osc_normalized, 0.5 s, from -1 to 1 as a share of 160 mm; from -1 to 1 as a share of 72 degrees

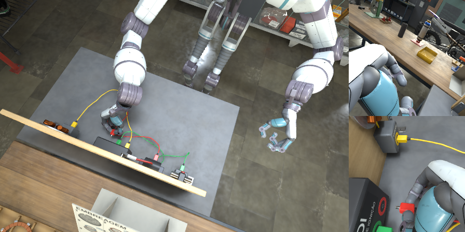R 843 -186 49, 54 36 -76, 3 -91 -41, 4, tips 24 40 133, 27 72 136, 9 56 78. L 574 425 189, 68 -46 -57, -57 -82 0, 12, tips 24 -36 134, 26 -81 135, 8 -54 93. Camera 933 110 935, -33 -9 -94, -48 87 8

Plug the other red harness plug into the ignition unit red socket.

[0.069, 0.013, 0.005, -0.001, 0.013, 0.000, 1.00, 0.000, 0.000, 0.000, 0.000, 0.000, 0.000, 0.000, 0.000, 0.000, 0.000, 0.000, 0.000, 0.000, 0.000, 0.000, 0.80, 0.000, 0.000, 0.000, 0.000, 0.000, 0.000, 0.000, 0.000, 0.000]
